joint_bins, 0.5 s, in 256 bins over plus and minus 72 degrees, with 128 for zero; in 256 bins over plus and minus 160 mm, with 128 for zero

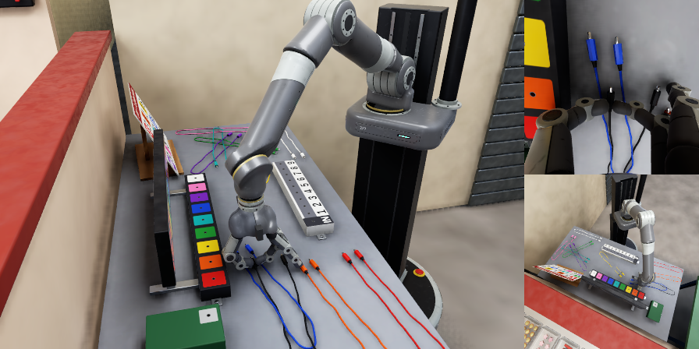R joints 12 54 3 84 -16 51 -161, 674 -102 820, -2 2 -100, -76 65 3, 4, tips 0 -16 159, 30 99 175, 0 11 160, -30 103 173. Torso joints 778. Base. Camera 1370 367 1535, -74 -47 -48, -53 85 -1

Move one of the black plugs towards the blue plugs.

128 129 128 128 128 127 129 0 128 128 128 128 125 129 128 128 128 128 128 128 128 128 128 128
